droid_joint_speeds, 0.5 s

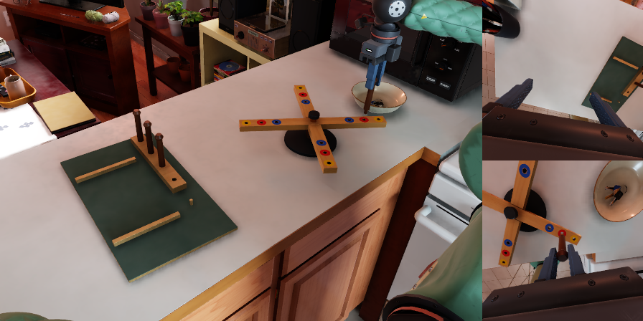R joints 128 78 -105 125 -71 103 49, 551 -425 1103, 0 0 -100, -1 -100 0, 20. L joints 132 52 -117 75 112 -103 19, 826 522 1244, 0 0 -100, 0 -100 0, 110. Torso joints 556. Camera 44 547 1655, 56 -55 -62, -69 -73 2

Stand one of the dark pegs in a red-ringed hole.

[0.00, -0.01, 0.00, 0.00, 0.00, 0.00, 0.01, 0.90, 0.00, 0.00, 0.00, 0.00, 0.00, 0.00, 0.00, 0.00, 0.000]
